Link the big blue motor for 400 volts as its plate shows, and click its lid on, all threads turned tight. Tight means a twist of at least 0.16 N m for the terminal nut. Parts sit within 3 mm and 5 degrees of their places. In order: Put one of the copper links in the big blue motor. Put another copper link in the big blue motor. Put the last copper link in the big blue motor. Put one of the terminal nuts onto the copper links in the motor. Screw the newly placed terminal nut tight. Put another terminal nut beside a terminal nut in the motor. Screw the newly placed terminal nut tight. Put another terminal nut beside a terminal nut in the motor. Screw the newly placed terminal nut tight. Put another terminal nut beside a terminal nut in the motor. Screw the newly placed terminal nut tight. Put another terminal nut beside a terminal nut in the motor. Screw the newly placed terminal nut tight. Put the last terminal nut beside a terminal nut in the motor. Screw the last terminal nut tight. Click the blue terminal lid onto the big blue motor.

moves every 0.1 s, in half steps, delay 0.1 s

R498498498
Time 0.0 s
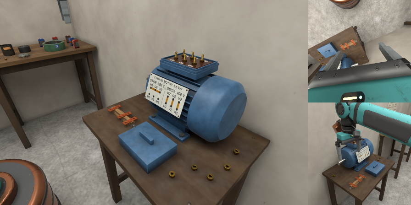C531 R413521440500600500452500588110

B503497500
B512488500
B524477500
B535466500
B542460500
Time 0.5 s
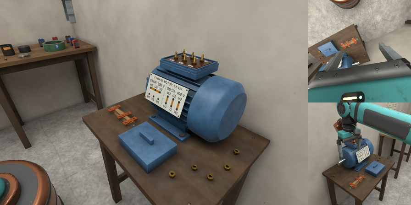C531 R421521438500600500452500588110

B544458500
B541460500
B535467500
B525476500
B513488500
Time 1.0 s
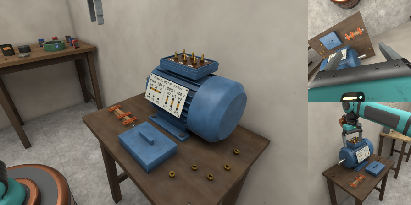C531 R448521430500600500452500588110

hold
hold
hold
hold
hold
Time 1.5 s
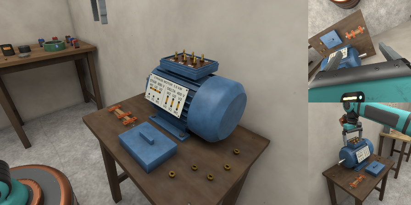C531 R450521430500600500452500588110

hold
R497522497500500500460
R493550496500500498460
R491592494503498495460
R489624493506494491460
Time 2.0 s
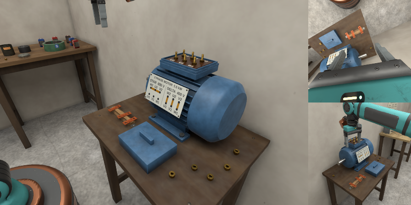C531 R449525430500600500452500588078

R490646491510488484464
R489658493514484476500
R489662493519480471500
R489664495522478468500
R491664496524478466500
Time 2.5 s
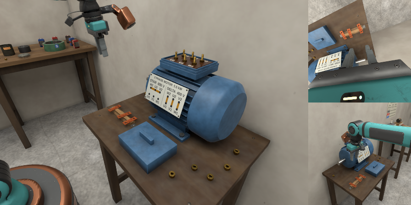C531 R448555429512599508444500583034

R491664496526478467500
R489662495526478469500
R489662495525480473500
R487658495519484478500
R487648493514488483500
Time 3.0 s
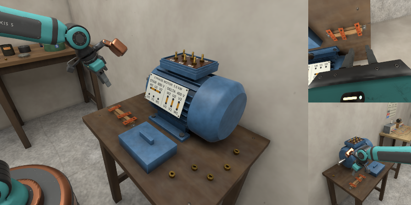C531 R446588428529592527432500574034

R489620493509494490500
R491590494
R495552497
hold
hold
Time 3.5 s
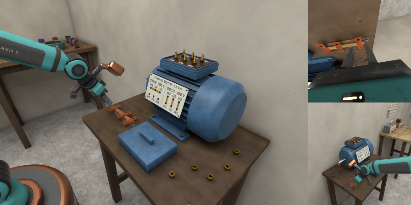C531 R444609428534588533430500571034

hold
R498498500
hold
hold
hold
R498496498
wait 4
R498498500
hold
hold
R503512503
R509528506
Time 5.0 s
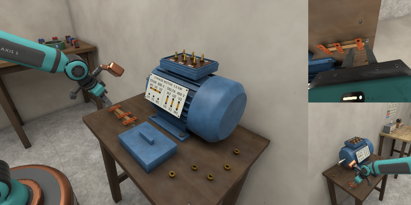C531 R444609428534588533430500571034

R512542509
R512548511
R506542508
R503534505
R502520500
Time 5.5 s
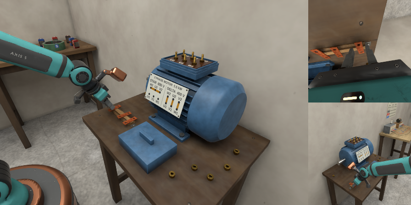C531 R446616429533588533430500571034

R500508500
hold
hold
R498498500500500500466
hold
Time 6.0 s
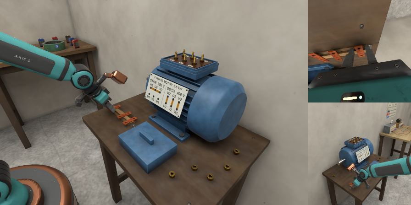C531 R446619430534588533430500571034

hold
hold
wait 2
R500476498
R505452497
R523416491
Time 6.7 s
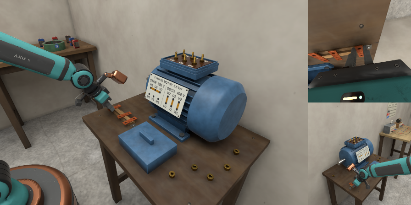C531 R447618430533588533430500571021

R542390485
R566372478502502500500
R580362473
R587360470500504500500
R589358469
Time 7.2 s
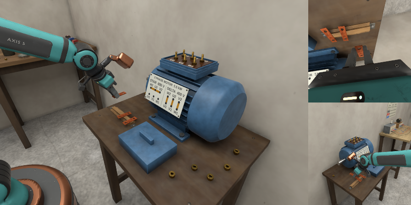C531 R457596426533588533430499572021

R589358471498504498500
R589358471500504498500
R589358471500504498500
R589358469500504498500
R591360469500504500500
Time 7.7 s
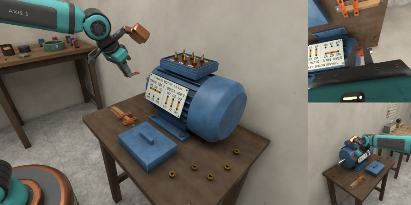C531 R475568421534588532432500573021

R595364468500506500500
R605372464
R615386463500504498500
R629404457500504498500
R640424454
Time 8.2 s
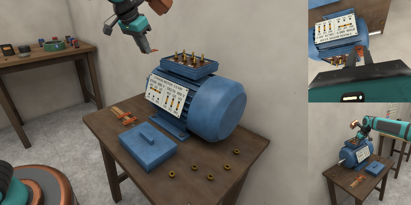C531 R495543414535588531434499575021

R648450452500504500500
R653472451
R651496450
R640512454
R606526465
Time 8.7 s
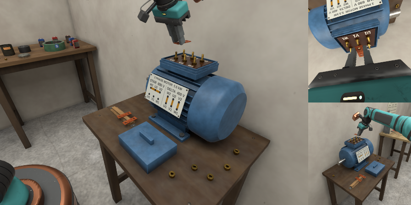C531 R525535405535589531435499576021

R569532477
R531524489
R509512496
hold
hold
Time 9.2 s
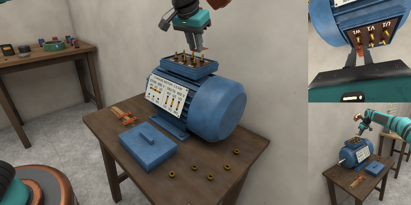C531 R537540401535588531436499576021

hold
hold
hold
hold
R495496503
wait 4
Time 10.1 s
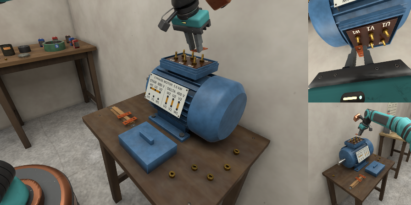C531 R537540401535588531436499576021

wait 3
R498500500
R498504500
R498508500498500500500
R498512502
R498512502
R498514502
R498512500
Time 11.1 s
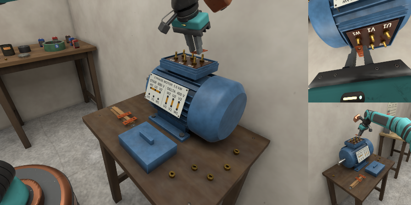C531 R537542401535589530436500576021

R496514499
R496512499
R496512499
R498512500
R498514500
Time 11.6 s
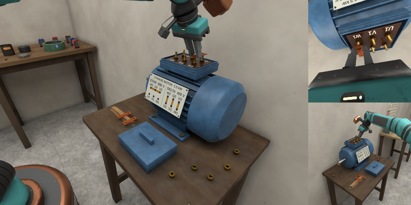C531 R537545401536589530436500576021

R498514500
R498512502
R498512502
R498512502
R498510500
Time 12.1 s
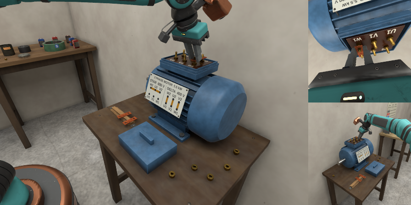C531 R537549401535589530436500576021

hold
hold
hold
R496498501498500500500
hold
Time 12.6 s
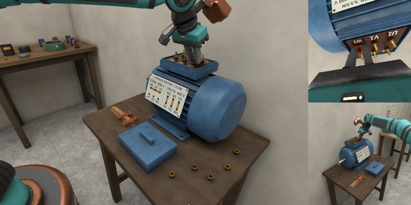C531 R537550401535589530435500576021

hold
hold
R498496500500500500513
hold
hold
